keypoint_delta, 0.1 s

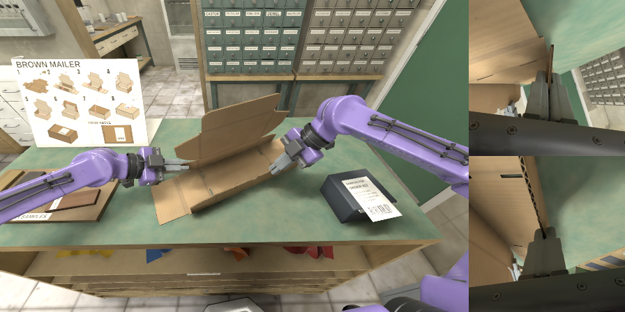R 117 383 333, -54 84 0, 45 29 -84, 3. L -158 406 364, 72 52 47, -25 -44 86, 6. Base. Head -9 45. Camera 454, 0 71 71, 100 0 0

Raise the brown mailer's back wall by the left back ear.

R499501497502501500498499508 L505500500499507493493504504 B500500500
